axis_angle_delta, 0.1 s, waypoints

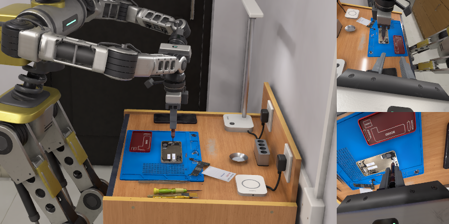R 440 46 81, 1 0 -100, -17 99 0, 11. L 380 235 184, 0 -80 -60, -100 0 0, 40. Base. Camera 797 -1607 825, -20 90 -38, 97 23 3

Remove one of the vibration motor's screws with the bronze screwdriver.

right position: 0.0 0.0 -0.2; rotation: 0.00 0.03 1.00 17.0; gripper: 0.0
left position: 0.0 0.0 0.0; rotation: 0.77 0.08 -0.64 0.9
